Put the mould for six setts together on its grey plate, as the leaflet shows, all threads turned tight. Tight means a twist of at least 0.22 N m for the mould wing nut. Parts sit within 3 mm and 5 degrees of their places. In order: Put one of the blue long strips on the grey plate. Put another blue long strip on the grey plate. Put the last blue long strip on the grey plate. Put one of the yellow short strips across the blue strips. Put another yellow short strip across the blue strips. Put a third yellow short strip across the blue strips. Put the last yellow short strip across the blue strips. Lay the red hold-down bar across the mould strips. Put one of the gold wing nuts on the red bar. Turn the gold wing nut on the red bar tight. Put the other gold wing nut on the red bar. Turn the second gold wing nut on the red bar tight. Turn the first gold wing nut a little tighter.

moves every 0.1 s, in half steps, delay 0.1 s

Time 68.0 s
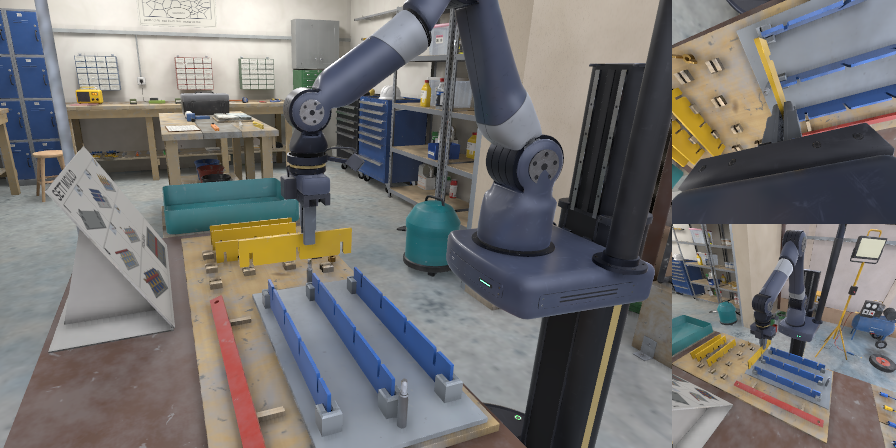C518 R489572438499600501534501406004e551459459

R550498406
R552500405
R551500408
R550498406
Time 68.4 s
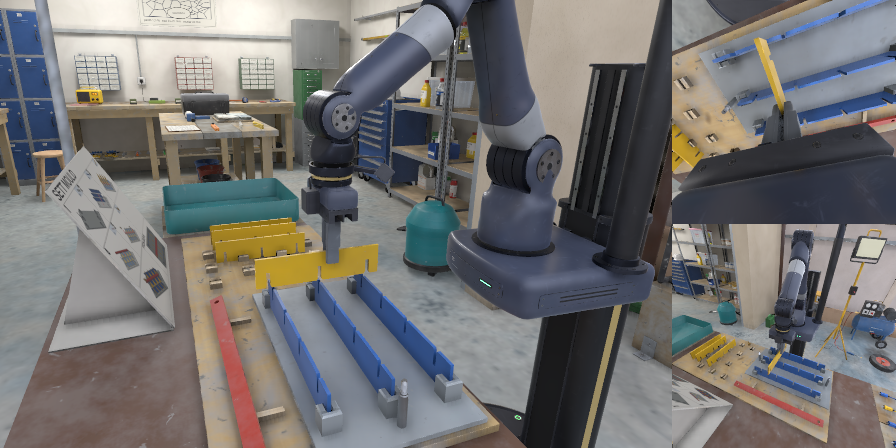C518 R500572417499600501534501406004e555459451

R549498404
R552500405
R552498405
R549498409
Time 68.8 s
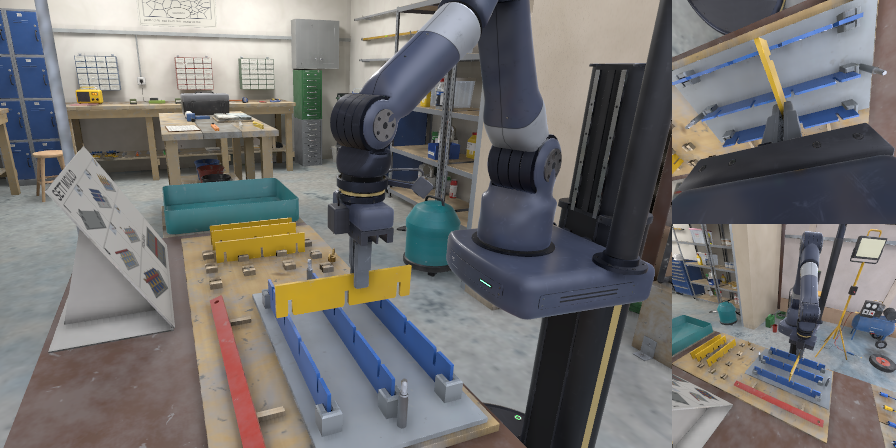C518 R509572399499600501534501406004e558460444

R546506412
R540516425
R526528451
R513534478
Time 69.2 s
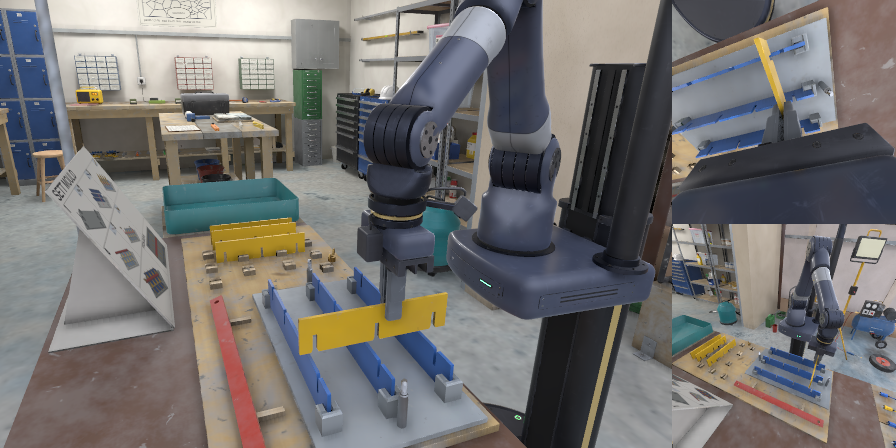C518 R519576380499600501535501406004e560465432

R504522494
hold
hold
hold
hold
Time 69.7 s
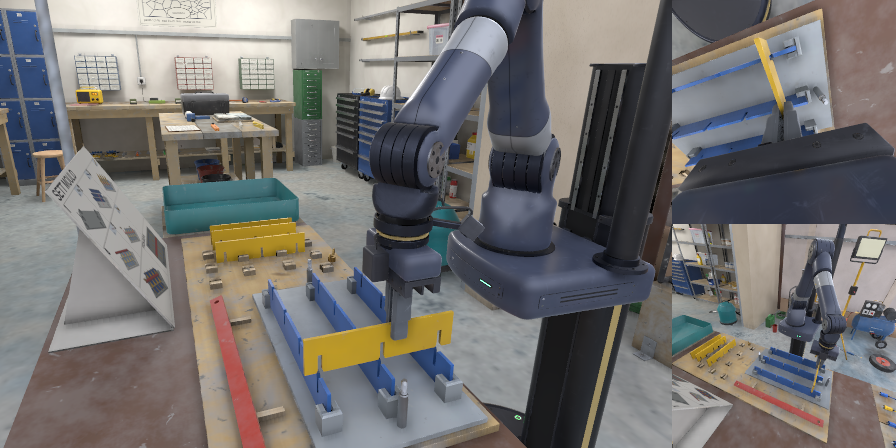C518 R519579379500600500535500406004e559466431

hold
R500498504
hold
R500498504
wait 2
R501504502
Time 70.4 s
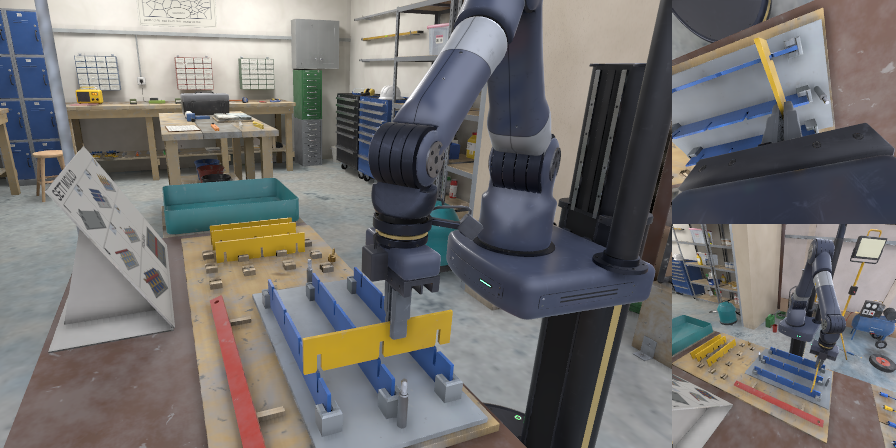C518 R519579379500600500535500406004e559466431

R503510501498500501500
R503516501
R501518502
R501524502
